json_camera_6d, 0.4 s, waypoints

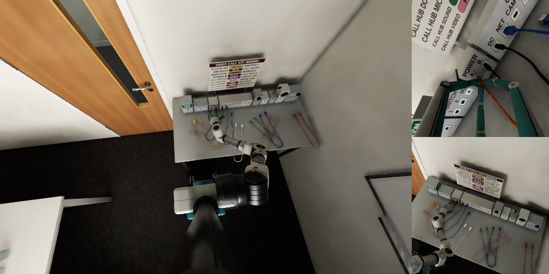R 57 -245 1332, -12 -68 73, 6 73 68, 7, tips 0 -9 200, 8 6 199, -8 6 200. Base. Camera 1203, 0 -36 -93
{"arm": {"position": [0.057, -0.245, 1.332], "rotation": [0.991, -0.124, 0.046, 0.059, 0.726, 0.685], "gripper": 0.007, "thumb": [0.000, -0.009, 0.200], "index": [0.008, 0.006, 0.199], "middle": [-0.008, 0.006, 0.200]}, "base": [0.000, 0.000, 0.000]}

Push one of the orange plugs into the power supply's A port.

{"arm": {"position": [0.058, -0.249, 1.333], "rotation": [0.991, -0.123, 0.045, 0.058, 0.723, 0.688], "gripper": 0.002, "thumb": [0.000, -0.003, 0.200], "index": [0.008, 0.005, 0.200], "middle": [-0.008, 0.005, 0.200]}, "base": [0.000, 0.000, 0.000]}
